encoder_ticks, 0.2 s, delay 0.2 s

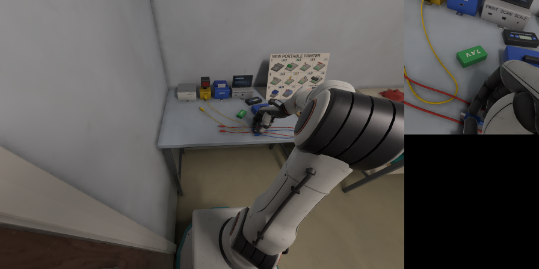R joints 35 12 106 18 62 -60, 554 -181 4, -18 34 -92, 98 -5 -21, 0, tips 25 52 154, 26 79 157, 9 61 101, -14 57 90, -30 55 82. Torso joints 346. Base. Camera 21 151 562, 68 -4 -73, -5 -100 0
2444,2188,3248,2253,2754,1370,0,25,52,154,26,79,157,9,61,101,-14,57,90,-30,55,82,346,0,0,2048

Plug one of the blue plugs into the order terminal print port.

2443,2188,3247,2251,2756,1372,0,28,73,143,30,58,144,9,61,94,-14,58,84,-30,57,76,346,0,0,2048
